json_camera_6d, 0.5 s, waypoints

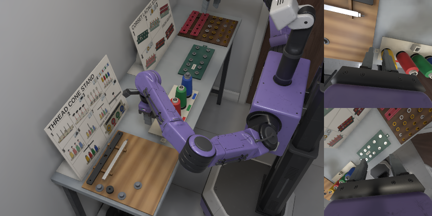R 228 -476 1521, -10 55 83, 79 -46 40, 64. L -48 43 1300, 0 66 75, 38 -70 61, 28. Base. Camera 1131, 0 -66 -75
{"right": {"position": [0.228, -0.476, 1.521], "rotation": [-0.603, -0.695, 0.392, 0.791, -0.459, 0.404], "gripper": 0.064}, "left": {"position": [-0.048, 0.043, 1.300], "rotation": [-0.926, -0.281, 0.251, 0.376, -0.699, 0.608], "gripper": 0.028}, "base": [0.000, 0.000, 0.000]}

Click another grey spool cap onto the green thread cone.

{"right": {"position": [0.228, -0.476, 1.521], "rotation": [-0.603, -0.695, 0.391, 0.791, -0.459, 0.404], "gripper": 0.064}, "left": {"position": [-0.090, 0.197, 1.202], "rotation": [-0.925, -0.282, 0.256, 0.381, -0.693, 0.611], "gripper": 0.028}, "base": [0.000, 0.000, 0.000]}
